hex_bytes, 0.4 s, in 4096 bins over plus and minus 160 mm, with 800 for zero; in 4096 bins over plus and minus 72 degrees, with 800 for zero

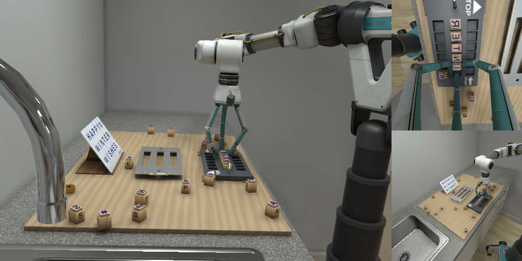R 100 311 991, 0 100 -1, -88 0 48, 35, tips 0 -24 199, 21 12 199, -20 12 199. Base. Camera 360, 1 25 97, 100 -5 0

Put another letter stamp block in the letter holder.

7E486571D80280186DCA1800800800800800800800800800800800800
